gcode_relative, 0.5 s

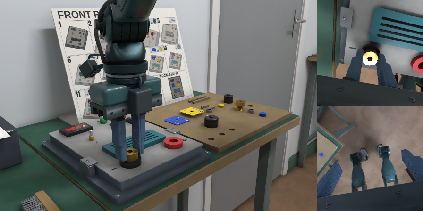R 412 -63 270, 0 0 -100, 0 -100 0, 110. L 131 564 44, 0 0 -100, 55 -83 0, 25. Base. Camera -338 581 269, 94 -14 -30, -15 -99 -1

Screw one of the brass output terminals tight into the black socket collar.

T2 G91 G1 X0.0 Y0.0 Z0.0 A0.0 B0.0 C0.4 S40.3
